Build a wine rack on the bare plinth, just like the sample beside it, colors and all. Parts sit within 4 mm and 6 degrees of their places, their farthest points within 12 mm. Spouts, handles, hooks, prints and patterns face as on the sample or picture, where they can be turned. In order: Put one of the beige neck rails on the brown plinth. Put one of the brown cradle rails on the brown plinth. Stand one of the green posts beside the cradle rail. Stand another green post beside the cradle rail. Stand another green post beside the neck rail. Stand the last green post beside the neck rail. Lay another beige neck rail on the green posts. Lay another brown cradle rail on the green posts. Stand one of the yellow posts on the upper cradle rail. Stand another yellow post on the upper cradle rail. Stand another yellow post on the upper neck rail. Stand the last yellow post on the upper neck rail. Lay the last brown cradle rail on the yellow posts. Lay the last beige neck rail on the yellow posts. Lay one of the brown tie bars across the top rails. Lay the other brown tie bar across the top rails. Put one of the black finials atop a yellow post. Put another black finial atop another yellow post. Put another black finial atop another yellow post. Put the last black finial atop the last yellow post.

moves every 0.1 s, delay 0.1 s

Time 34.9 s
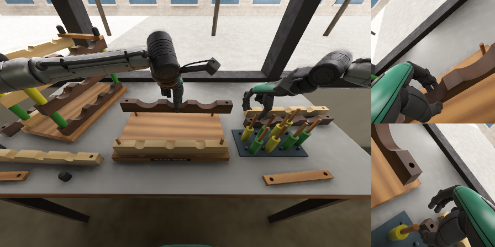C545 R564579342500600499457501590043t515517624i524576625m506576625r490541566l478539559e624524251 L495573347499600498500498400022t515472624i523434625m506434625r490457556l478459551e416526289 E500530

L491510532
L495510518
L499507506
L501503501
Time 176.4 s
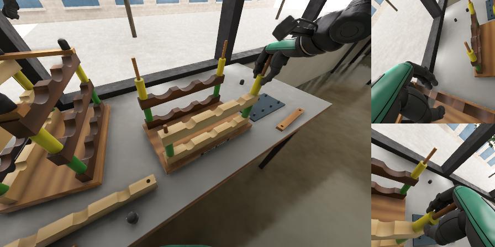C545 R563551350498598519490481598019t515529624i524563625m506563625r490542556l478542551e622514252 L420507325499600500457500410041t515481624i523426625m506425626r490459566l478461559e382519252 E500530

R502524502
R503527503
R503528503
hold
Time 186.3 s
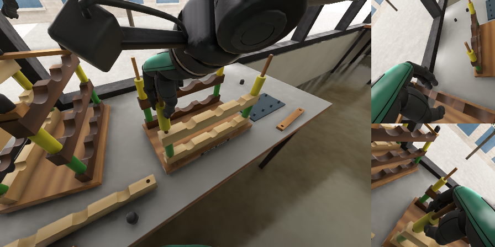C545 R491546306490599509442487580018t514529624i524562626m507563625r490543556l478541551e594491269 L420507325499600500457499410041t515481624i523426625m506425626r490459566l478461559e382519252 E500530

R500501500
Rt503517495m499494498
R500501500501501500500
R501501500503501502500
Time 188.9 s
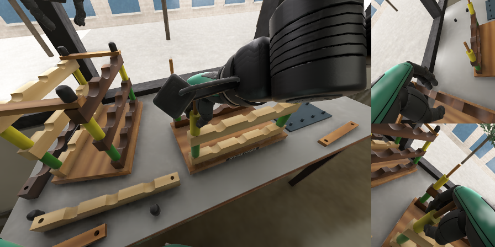C543 R517553307493598518470480593018t515529624i525562626m506563625r490543556l478541551e604495239 L455508346499600500430500428041t515481624i523426625m506425626r490459566l478461559e396520290 E519530

E622494
E592495
E555497
hold
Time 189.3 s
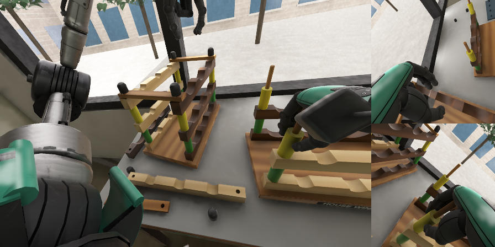C538 R548555293501598520513480597018t515529624i525562626m506563625r490543556l478541551e598497194 L509510355499600501406500465041t515481624i523426625m506425626r490459566l478461559e432522330 E545528

hold
hold
hold
hold
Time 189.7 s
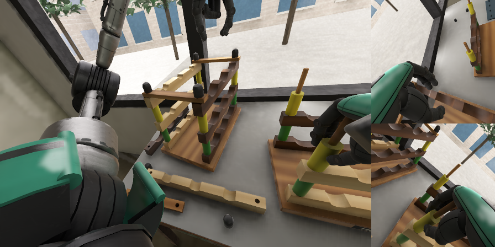C537 R554556288503598519522480596018t515529624i525562626m506563625r490543556l478541551e594497186 L521510354500600501404500474041t515481624i523426625m506425626r490459566l478461559e441522336 E550528

hold
R501511500499500501500t501511497i498493498m500495498e499499502 L500501508t500502500i500498500m500498500
R500502500500500500500t500503500i500498500m500499500 L496501516500502500500
R500501501t500499500i500501500m500501500 L489501530500504500500
R499500500t500499500i500501500m500501500 L482501541500505500500
R499497500t500499500i500502500m500502500 L474503551500507500500
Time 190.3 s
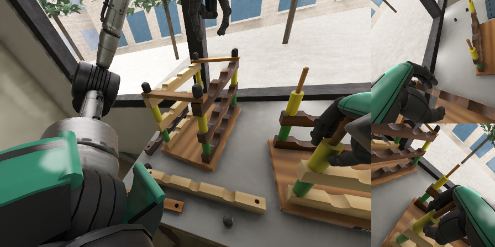C537 R553555288503598519522481596022t515527625i525564626m506564625r490543556l478541551e593496184 L517510362500600500403500477044t515483624i524424625m506423626r490459566l478461559e441522335 E550528

R499490500t500498500i500502500m500502500 L468507555500509500500
R500478500t500494499i500508499m500507499r500499502l500499501 L461512554500511500500
R500467500t500491499i499510499m500509499r500500504l501497503 L455518548500512500500
R500456500499500500500t500494500m500507500r500499504l501498505 L450525537501514500500
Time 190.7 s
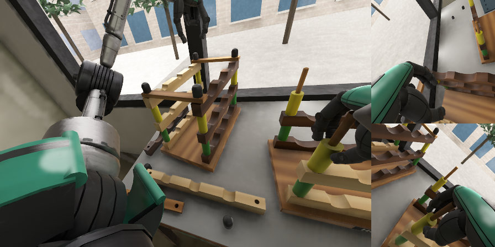C537 R553551288503598519522481596028t515525625i525567626m506568625r490543556l478541551e592495183 L506513381500600499401500488044t515483624i524424625m506423626r490459566l478461559e443522336 E550528

R499453500496500500500r500497504l500499503e497496502 L446531526501515501500
R499462501490500501500r500497504l500500502 L444537512501515501500
R500477503485500502500r500499505l500500502 L445541501500514501500
R499489503486499502500 L446543495500513501500
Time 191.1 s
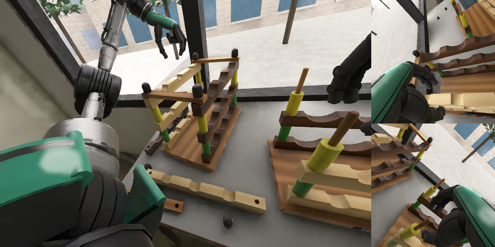C537 R553534288503599514522486596041t514519625i524575625m506574625r490540562l478539556e591493184 L485525392500600500400500509044t515483624i523424625m506423626r490459566l478461559e439525335 E550528

R498496502491499501500r500500502l501500502 L449545493500512500500
R500500500496500501500r500500501l501500502 L461552494500512500500
L475559495500512500500
L489565498499511501500
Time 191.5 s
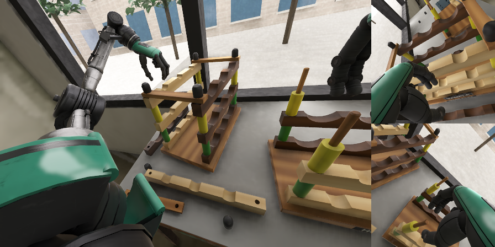C537 R553531288501600499522500598041t514519625i524575625m506574625r490540566l479539558e589491190 L465544390500600500403500526044t515483624i523424625m506423626r490459566l478461559e424533329 E550528

Rl500500501 L496567499499511500500
R500500500 L500569500500510500500
L500568500500509500500
L500561499500507500500
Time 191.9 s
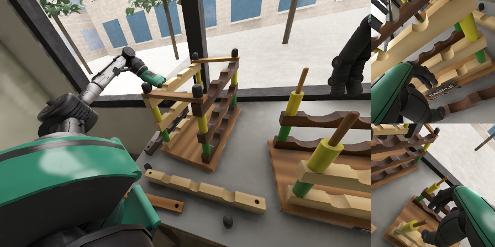C537 R553531288500600499522500598041t514519625i524575625m506574625r490540566l479539560e589491190 L461574389499600500409500542044t515483624i523424625m506423626r490459566l478461559e417536325 E550528

L500552499500505500500
L500538500
L500524500500501500500
L499510500
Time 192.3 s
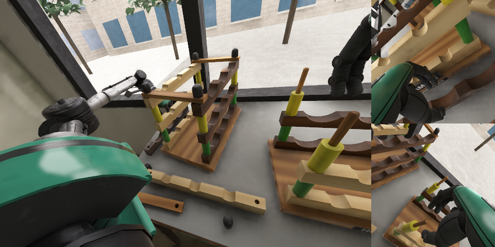C537 R553531288500600500522500598041t514519625i524575625m506574625r490540566l479539560e589491190 L461594389499600499412500548044t515483624i523424625m506423626r490459566l478461559e418538326 E550528

L500503499
hold
hold
hold
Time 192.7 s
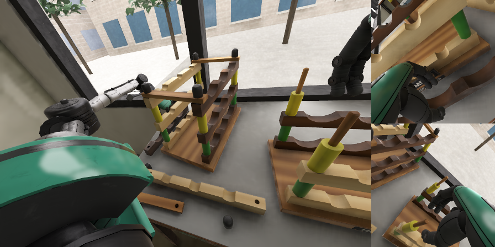C537 R553531288500600500522500598041t514519625i524575625m506574625r490540566l479539560e589491190 L461595389499600499412500548044t515483624i523424625m506423626r490459566l478461559e418538326 E550528

hold
hold
L500499500
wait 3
L501505500t500499500m500501499
L502511500t500494499i500502500m500503499r500500499
L501519500501501500500t500497500m500503500r500501500
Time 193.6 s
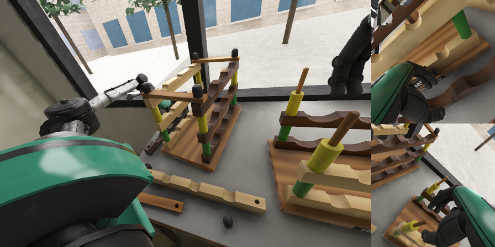C537 R553531288500600500522500598041t514519625i524575625m506574625r490540566l479539560e589491190 L461596389499600499412500548044t515483624i523424625m506424625r490459566l478461559e419538326 E550528

L500522500t500497500m500501500
L500521499t500492499i500504499m500504499r500500498l501500498
L500516499t500499500i500501500m500501500r500499500l501500500
L500509500t500495500i500503500m500503500r500500499l500500499
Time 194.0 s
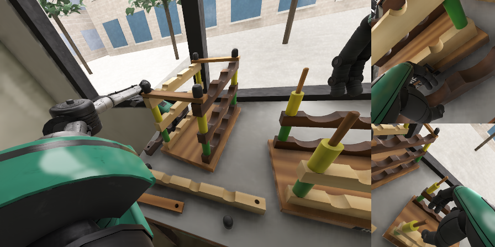C537 R553531288500600499522500598041t514519625i524575625m506574625r490540566l479539560e589491190 L462604389499600500413499549035t515477624i523427625m506427625r490460565l479461559e420539327 E550528

Lt500505501i500499501m500499501r500500501l500500501
Ll500500501
Lt500504500i500499500
Lt500497500i500503500m500503500
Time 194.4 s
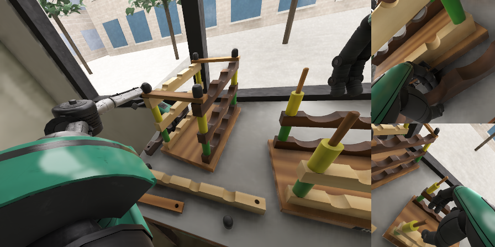C537 R553531288500600500522500598041t514519625i524575625m506574625r490540566l479539560e589491190 L462606389499600500413499549036t515478624i523427626m506428625r490460565l479461559e420540327 E550528

R500496500 Lt500494500i500505500m500505500
R499490500 Li500505500m500505500
R499482500 Lt500496500i500506500m500505500
R499476500 Lt500496500i500505500m500505500
